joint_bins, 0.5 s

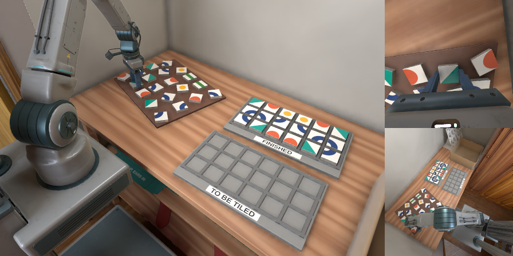R joints -27 40 2 102 -2 39 49, 514 247 848, -1 -1 -100, 31 95 -1, 47. Torso joints 507. Base. Camera -75 -561 1456, 57 47 -67, 64 -77 0

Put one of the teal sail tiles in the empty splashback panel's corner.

135 109 125 136 131 139 128 86 128 128 128 128
